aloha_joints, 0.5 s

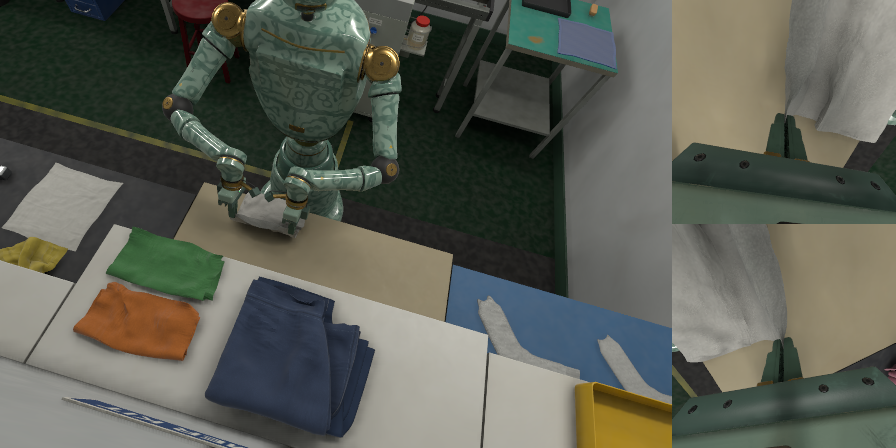R joints 60 26 -69 98 74 -106 7, 522 -102 80, 33 1 -94, 94 1 33, 3. L joints 55 24 -61 98 74 -113 5, 518 105 80, 32 -1 -95, -95 1 -32, 3. Torso joints 344. Base. Camera 1035 282 1198, -46 -3 -89, -27 96 10
[0.955, 0.411, -1.072, 1.709, 1.291, -1.964, 0.085, 0.02, 1.051, 0.447, -1.206, 1.707, 1.300, -1.850, 0.115, 0.02, 0.344, 0.000, 0.000, 0.000]

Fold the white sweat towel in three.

[0.838, 0.504, -1.147, 2.002, 1.021, -1.963, 0.248, 0.00, 0.950, 0.531, -1.283, 1.996, 1.024, -1.894, 0.330, 0.01, 0.344, 0.000, 0.000, 0.000]
